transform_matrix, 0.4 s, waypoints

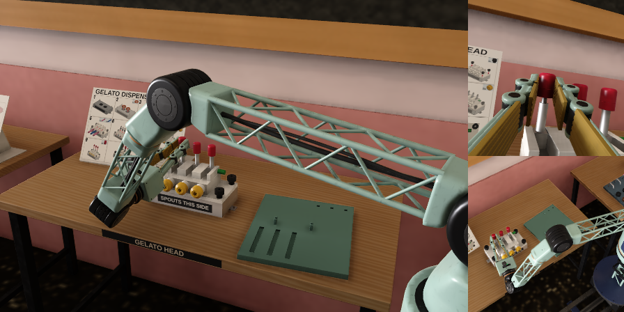R 874 -545 186, -18 -95 25, -98 19 1, 23. Base. Camera 206 712 765, 32 -86 -40, -93 -36 2
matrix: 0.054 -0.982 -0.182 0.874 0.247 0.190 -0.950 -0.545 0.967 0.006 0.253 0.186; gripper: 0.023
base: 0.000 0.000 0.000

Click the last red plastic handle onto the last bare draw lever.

matrix: 0.054 -0.982 -0.181 0.874 0.249 0.189 -0.950 -0.545 0.967 0.006 0.254 0.176; gripper: 0.013
